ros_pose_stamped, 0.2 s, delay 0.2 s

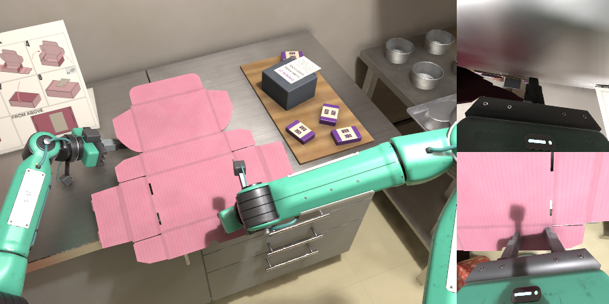R 548 -125 -2, 47 5 -88, 13 -99 1, 54. L 855 93 21, 25 -83 -50, 95 30 -1, 0. Base. Camera 105 15 786, 62 -18 -76, -32 -95 -4
right_pose: {position: {x: 0.5481, y: -0.1255, z: -0.0025}, orientation: {x: -0.968, y: -0.063, z: -0.242, w: 0.010}}
right_gripper: {position: 0.0538}
left_pose: {position: {x: 0.8549, y: 0.0934, z: 0.0206}, orientation: {x: 0.510, y: 0.699, z: -0.301, w: 0.401}}
left_gripper: {position: 0.0000}
base: {forward: 0.0000, left: 0.0000, turn_left: 0.000}

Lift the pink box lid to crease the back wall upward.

right_pose: {position: {x: 0.5535, y: -0.1249, z: 0.0256}, orientation: {x: -0.965, y: -0.063, z: -0.255, w: 0.010}}
right_gripper: {position: 0.0588}
left_pose: {position: {x: 0.8596, y: 0.0750, z: 0.0192}, orientation: {x: 0.511, y: 0.698, z: -0.300, w: 0.401}}
base: {forward: 0.0000, left: 0.0001, turn_left: 0.000}
